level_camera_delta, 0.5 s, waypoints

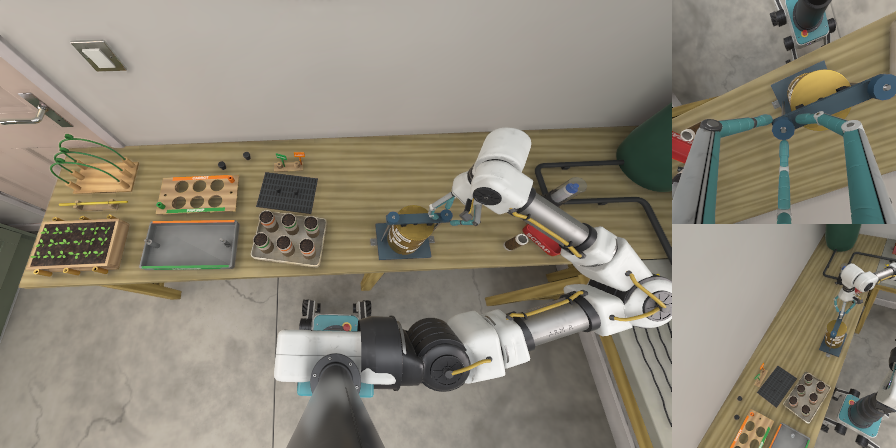R 310 732 309, 0 100 0, -62 0 78, 42, tips 0 -27 199, 24 13 199, -24 14 199. Base. Camera 963, 0 93 36, 100 1 0

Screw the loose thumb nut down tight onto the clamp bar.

R501500500500500499482t500507500i493497500m507496500 B500500500
